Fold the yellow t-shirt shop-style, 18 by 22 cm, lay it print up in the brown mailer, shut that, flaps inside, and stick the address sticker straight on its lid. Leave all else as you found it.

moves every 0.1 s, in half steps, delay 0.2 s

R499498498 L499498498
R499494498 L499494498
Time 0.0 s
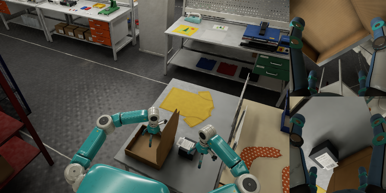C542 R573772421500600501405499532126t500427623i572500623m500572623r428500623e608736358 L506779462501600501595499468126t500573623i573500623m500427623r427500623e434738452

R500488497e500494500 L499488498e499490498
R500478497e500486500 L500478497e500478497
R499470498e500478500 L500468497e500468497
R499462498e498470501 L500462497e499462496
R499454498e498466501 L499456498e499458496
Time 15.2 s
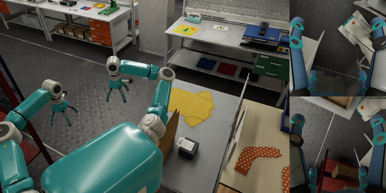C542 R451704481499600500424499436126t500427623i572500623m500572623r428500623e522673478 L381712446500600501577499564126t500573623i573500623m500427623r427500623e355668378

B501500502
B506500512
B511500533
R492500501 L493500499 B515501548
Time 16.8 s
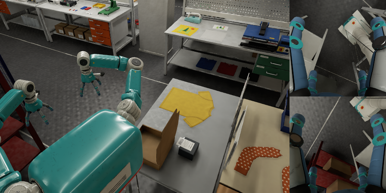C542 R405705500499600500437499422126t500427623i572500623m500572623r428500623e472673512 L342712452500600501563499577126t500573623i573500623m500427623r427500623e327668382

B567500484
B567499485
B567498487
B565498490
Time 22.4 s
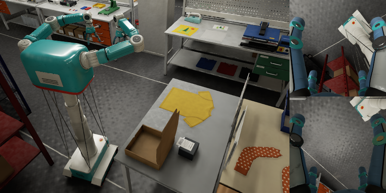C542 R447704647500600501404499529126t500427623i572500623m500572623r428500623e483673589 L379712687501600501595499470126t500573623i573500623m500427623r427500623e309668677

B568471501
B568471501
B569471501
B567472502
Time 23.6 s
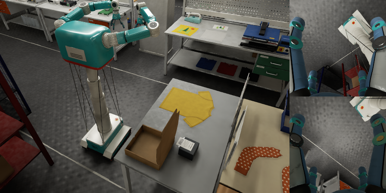C542 R487704708500600500411499545126t500427623i572500623m500572623r428500623e513673643 L427712759501600500589499455126t500573623i573500623m500427623r427500623e355668758

B520472517
B513472519
hold
B501472519
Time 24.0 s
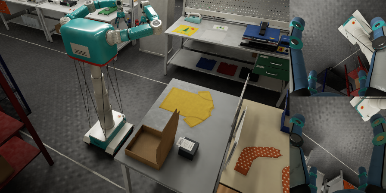C542 R493704715500600500412499547126t500427623i572500623m500572623r428500623e517673649 L434712767501600500588499453126t500573623i573500623m500427623r427500623e362668767

B500473499
B503474482
R504500496 B505473478
R505500497 B508472481
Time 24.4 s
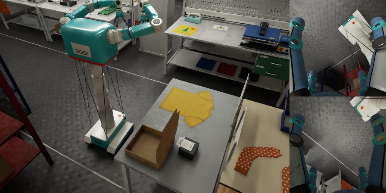C542 R492704718500600501411500545126t500427623i572500623m500572623r428500623e517673650 L432712769501600500589499455126t500573623i573500623m500427623r427500623e362668768

B509471482
B511470480
B513469477
L502498496 B515468472
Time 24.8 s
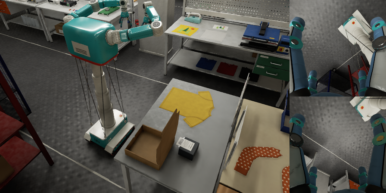C542 R500704708500600501417499556126t500427623i572500623m500572623r428500623e516673638 L446712766501600500583499444126t500573623i573500623m500427623r427500623e376668773

B517466467
R500498500 B519465462
B521463457
L501498499 B524461454
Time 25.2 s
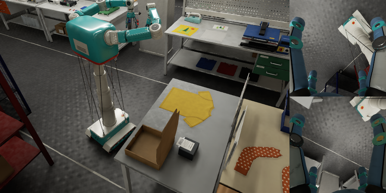C542 R507704695500600501426499568126t500427623i572500623m500572623r428500623e513673623 L463712760501600500573499432126t500573623i573500623m500427623r427500623e396668778

B526460450
R503500500 B528458447
B529456443
L501498498 B530455441
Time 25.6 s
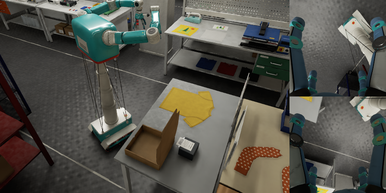C542 R515704676500600501442499581126t500427623i572500623m500572623r428500623e505673604 L485712749501600500558499419126t500573623i573500623m500427623r427500623e424668781

R501498498 B529453440
B530450439
B530448438
B530446438
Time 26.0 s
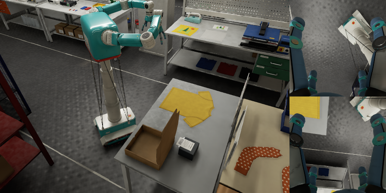C542 R520704653500600501463499593126t500427623i572500623m500572623r428500623e493673586 L509712732501600500537499407126t500573623i573500623m500427623r427500623e457668777

B530444437
B529442438
B529439439
B528437440
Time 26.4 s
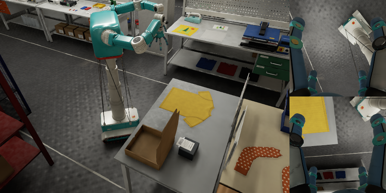C542 R520704630500600501487499599126t500427623i572500623m500572623r428500623e477673571 L528712709501600500513499401126t500573623i573500623m500427623r427500623e490668765

L500498498 B527435442
B526432445
B525430448
B523428450
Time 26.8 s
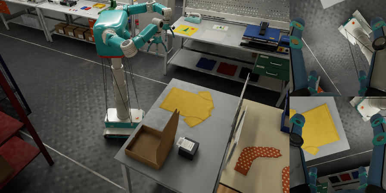C542 R515704608500600501511499599126t500427623i572500623m500572623r428500623e460673561 L542712682501600499489499401126t500573623i573500623m500427623r427500623e518668747

B522425455
B521423459
B518421463
B516420467
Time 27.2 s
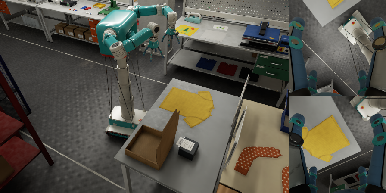C542 R507704591501600500531499595126t500427623i572500623m500572623r428500623e444673556 L549712657501600499468499405126t500573623i573500623m500427623r427500623e538668726

B515418473
B512416479
R502498499 B510414483
B508413489
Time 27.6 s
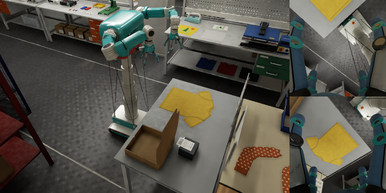C542 R500704578501600500546499589126t500427623i572500623m500572623r428500623e433673554 L551712638500600499454499411126t500573623i573500623m500427623r427500623e551668708

L498496504 B506412495
B504410501
B503409507
B503408514
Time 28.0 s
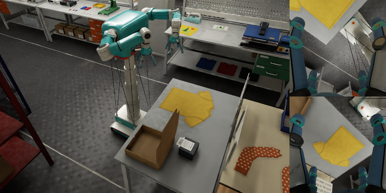C542 R495704572500600500554499584126t500427623i572500623m500572623r428500623e426673555 L552712626500600499446499416126t500573623i573500623m500427623r427500623e557668698

hold
hold
hold
L491496496
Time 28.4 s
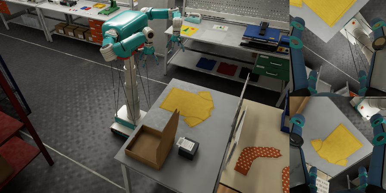C542 R501704575500600500549500587126t500427623i572500623m500572623r428500623e433673553 L555712633500600499451499413126t500573623i573500623m500427623r427500623e554668705

hold
L510500501
hold
hold
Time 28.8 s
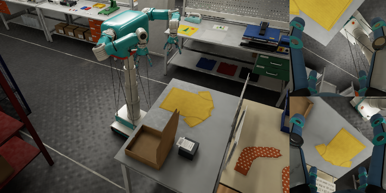C542 R492704570501600501556499583126t500427623i572500623m500572623r428500623e428673554 L549712624501600499444500417126t500573623i573500623m500427623r427500623e556668700

hold
L487494493
R499500494 L499500494 B500499510
B498498530
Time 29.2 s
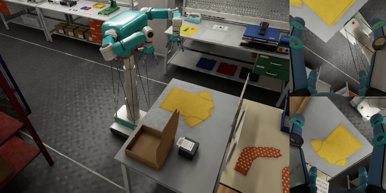C542 R493704573501600500553500585126t500427623i572500623m500572623r428500623e423673555 L550711629500600499447499415126t500573623i573500623m500427623r427500623e555668698

B498499504
B503500469
R490500495 B503500444
R495502489 L495500489 B502499432
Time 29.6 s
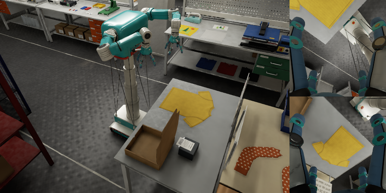C542 R494704574500600500553500585126t500427623i572500623m500572623r428500623e423673555 L550712629500600499447499415126t500573623i573500623m500427623r427500623e554668699

R500500497 L502500496 B501498430
B501495436
R498496504 B501492448
B501490462
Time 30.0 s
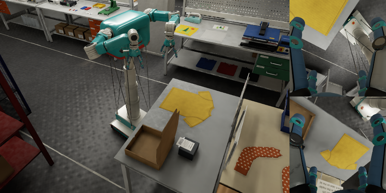C542 R470704568501600500569499573126t500427623i572500623m500572623r428500623e397673564 L536712611500600499431499427126t500573623i573500623m500427623r427500623e554668679

B500489477
L503498503 B503488491
R502494507 L502494510 B513487495
B528487503
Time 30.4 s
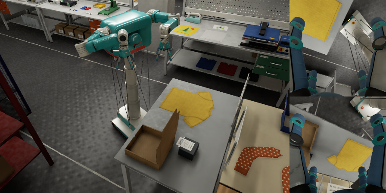C542 R459705566501600500575499566126t500427623i572500623m500572623r428500623e388673569 L529712603500600499425500434126t500573623i573500623m500427623r427500623e553668671

B541487518
R513506487 B552489522
L512504494 B560490522
R502498501 B563491522
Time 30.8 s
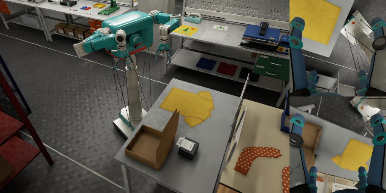C542 R461704558501600500578499563126t500427623i572500623m500572623r428500623e394673560 L532711592500600499422500437126t500573623i573500623m500427623r427500623e562668656

B563492523
B559493523
R500496503 B552493523
B542494523
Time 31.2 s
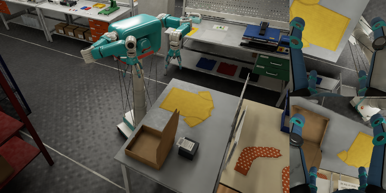C542 R477704538501600500578499563126t500427623i572500623m500572623r428500623e409673540 L548712572500600499422499437126t500573623i573500623m500427623r427500623e578668637

B528494523
B513494525
B505495528
B503496529
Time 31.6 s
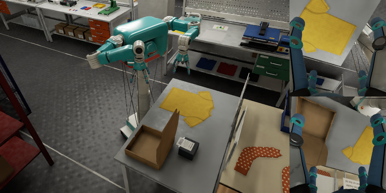C542 R489705526501600500577499564126t500427623i572500623m500572623r428500623e420673529 L559712561500600500423500436126t500573623i573500623m500427623r427500623e586668631

B502497542
L504502496 B501498556
R506498500 B501499564
L501496504 B501501565
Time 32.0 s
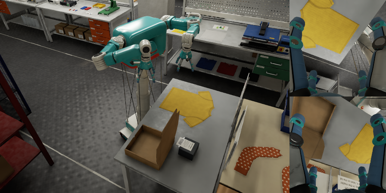C542 R502704527501600500569499572126t500427623i572500623m500572623r428500623e435673521 L568712570500600499431500428126t500573623i573500623m500427623r427500623e587668642

B501504561
B501506555
B501508545
B501510530
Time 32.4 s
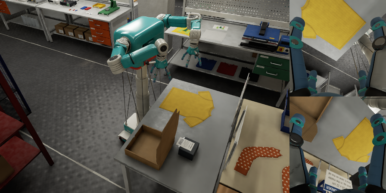C542 R525704531501600500555499584126t500427623i572500623m500572623r428500623e460673513 L582712586500600499445499416126t500573623i573500623m500427623r427500623e587668660

R498498501 B501511512
R493498499 L495496498
hold
hold
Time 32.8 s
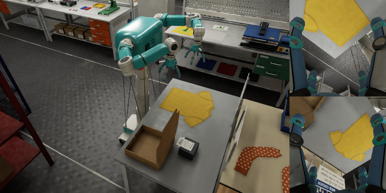C542 R535704533500600500548499588126t500427623i572500623m500572623r428500623e467673511 L587712592500600499452499412126t500573623i573500623m500427623r427500623e587668664

hold
hold
hold
hold
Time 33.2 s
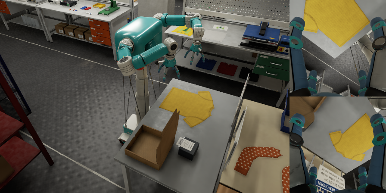C542 R534704533501600500548499588126t500427623i572500623m500572623r428500623e467673511 L587712592500600499452499412126t500573623i573500623m500427623r427500623e587668664

hold
hold
B500500500
R498502501 L498502501
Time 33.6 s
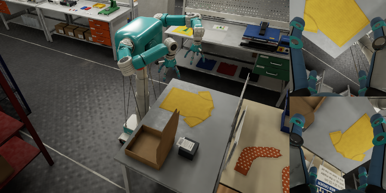C542 R534704533501600500548499588126t500427623i572500623m500572623r428500623e467673511 L587712592500600499452499412126t500573623i573500623m500427623r427500623e587668664

R498510501e500514500 L498510501e500512500
R496520502e500526500 L496518502e500522500
R498526501e502536499 L498526501e500532500
R498532501e500538500 L498534501e500536500
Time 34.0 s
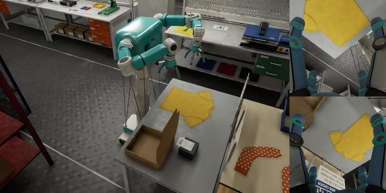C542 R534706533501600500548499588126t500427623i572500623m500572623r428500623e467676511 L587714592500600499452499412126t500573623i573500623m500427623r427500623e587670664

R498542501e500544500 L498544501e500542500
R498550501e499550498 L498548501e501548502
R498546501e499548498 L498546501e503546501
R498538501e500538500 L498538501e500538500
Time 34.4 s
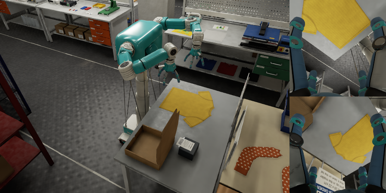C542 R534715533501600500548499588126t500427623i572500623m500572623r428500623e467685511 L587723592500600499452499412126t500573623i573500623m500427623r427500623e587679664

R498536501e500538500 L498536501e500538500
R496536502e500542500 L499536503e500540500
R496538502e500544500 L498538501e500542500
R498540501e500544500 L498540501e500544500
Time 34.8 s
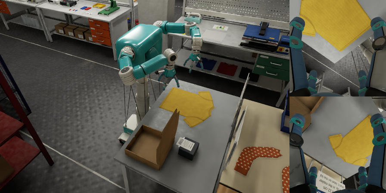C542 R534725533501600500548499588126t500427623i572500623m500572623r428500623e467694511 L587732592500600499452499412126t500573623i573500623m500427623r427500623e587688664

R498544501e500546500 L498544501e502546499
R498542501e502544499 L498540501e502544499
R498534501e502540499 L498534501e500538500
R498534501e502540499 L496536502e500538500
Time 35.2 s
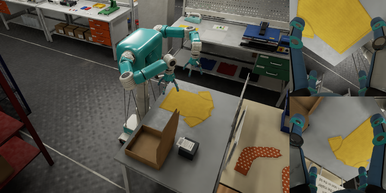C542 R534734533501600500548499588126t500427623i572500623m500572623r428500623e467704511 L587742592500600499452499412126t500573623i573500623m500427623r427500623e587697664

R498540501e500544500 L498540501e503544501
R498536501e502540499 L498536501e502540499
R498532501e502536499 L498532501e500536500
R498536501e502540499 L498536501e502540499
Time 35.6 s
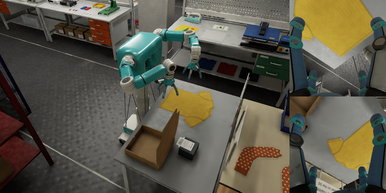C542 R534743533501600500548499588126t500427623i572500623m500572623r428500623e467713510 L587751592500600499452499412126t500573623i573500623m500427623r427500623e587706664

R498534501e502538499 L498534501e502538499
R498536501e500538500 L498536501e503536501
R498534501e500538500 L499534503e503538501
R499538503e502542499 L498538501e503542501
